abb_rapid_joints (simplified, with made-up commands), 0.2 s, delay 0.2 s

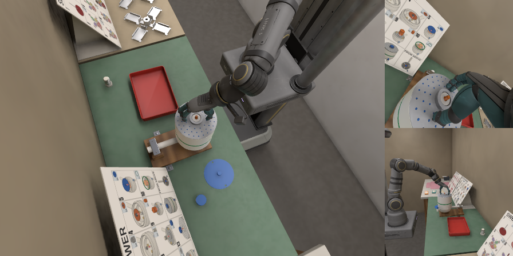R joints -17 5 26 109 -43 57 85, 428 205 202, 1 0 -100, 93 -38 1, 56, tips 13 5 104, 20 73 105, 5 74 105. Torso joints 500. Base. Camera 575 450 804, -19 -33 -92, -93 37 5
MoveAbsJ [-16.8,4.6,25.6,108.8,-43.3,57.1,85.3], v10, fine, tool0;
g_MoveTo 55.9;
Set_thumb [12.6,5.2,104.0];
Set_index [19.7,73.5,105.2];
Set_middle [5.4,73.9,104.9];
Set_torso [499.7];
Set_base [0.0,0.0,0.0];

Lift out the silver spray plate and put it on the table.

MoveAbsJ [-16.7,4.8,25.6,108.8,-43.1,57.0,85.1], v10, fine, tool0;
g_MoveTo 41.7;
Set_thumb [12.7,13.4,104.1];
Set_index [19.7,66.0,105.1];
Set_middle [5.4,67.3,104.8];
Set_base [0.1,0.1,0.0];
